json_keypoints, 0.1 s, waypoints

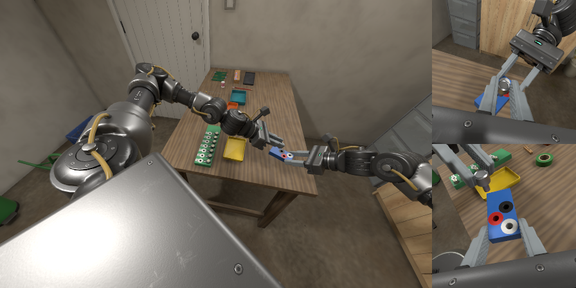R 577 103 118, -10 81 -57, 99 12 -1, 44. L 555 161 181, 58 -69 -42, -76 -65 1, 18. Camera 105 57 610, 47 47 -75, 71 -70 0
{"right": {"points": [589.4, 5.3, 186.7, 544.9, 98.9, 118.2, 608.8, 106.9, 117.8]}, "left": {"points": [485.2, 244.1, 231.6, 540.7, 148.5, 181.3, 569.6, 173.0, 181.0]}}

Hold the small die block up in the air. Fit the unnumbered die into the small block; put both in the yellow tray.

{"right": {"points": [590.1, 4.9, 186.0, 550.4, 99.3, 117.7, 604.5, 106.0, 117.4]}, "left": {"points": [488.6, 219.9, 220.2, 551.3, 129.5, 171.2, 566.6, 142.4, 171.0]}}
